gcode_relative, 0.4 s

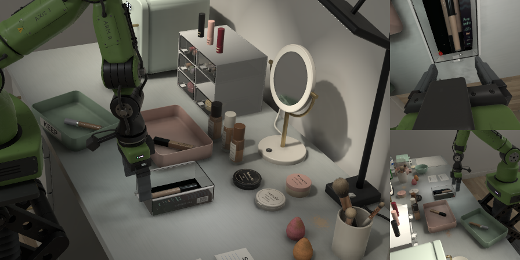R 316 -173 65, 11 0 -99, -5 -100 -1, 92. Camera -147 -1313 968, 40 75 -52, 90 -44 5

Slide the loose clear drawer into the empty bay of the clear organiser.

G91 G1 X-2.8 Y-2.9 Z-2.5
